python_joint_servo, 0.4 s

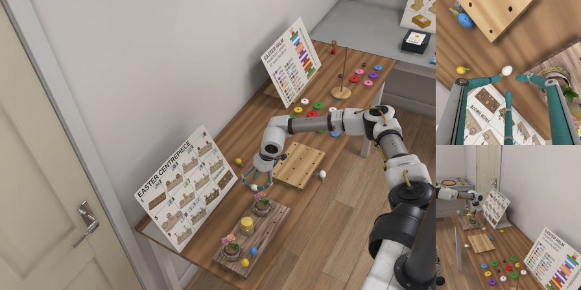R joints 69 64 -85 81 -103 56 88, 612 -406 67, 31 1 -95, -35 93 -10, 39, tips 0 -26 199, 22 13 199, -22 13 199. Torso joints 399. Base. Camera 21 509 1388, 45 -55 -70, -83 -55 -10
arm.servo_j([1.204, 1.124, -1.487, 1.407, -1.792, 0.985, 1.531])
arm.gripper.move(0.039)
arm.move_thumb(0.000, -0.026, 0.199)
arm.move_index(0.022, 0.013, 0.199)
arm.move_middle(-0.022, 0.013, 0.199)
torso.move(0.399)
base.move(0.000, 0.000, 0.000)

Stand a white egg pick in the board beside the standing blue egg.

arm.servo_j([1.142, 1.113, -1.488, 1.334, -1.766, 0.904, 1.460])
arm.gripper.move(0.038)
